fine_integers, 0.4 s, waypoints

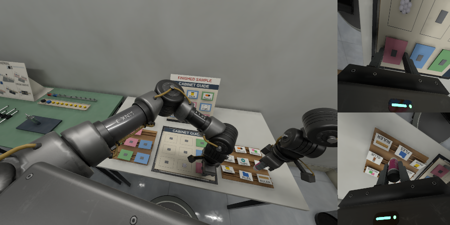R 411 -329 104, 0 0 -100, -71 70 0, 25. L 361 -99 14, 0 -1 -100, 100 10 0, 51. Base. Head 16 47. Camera 127 22 638, 66 19 -73, 28 -96 0
41126,-32948,10352,12117,-28976,-61,2487,36104,-9892,1418,21080,23233,-46,5126,0,0,0,2815,8189

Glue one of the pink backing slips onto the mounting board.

41123,-32934,10367,12118,-28974,-58,0,36072,-9853,1357,20982,23321,-46,6378,0,0,0,2816,8186
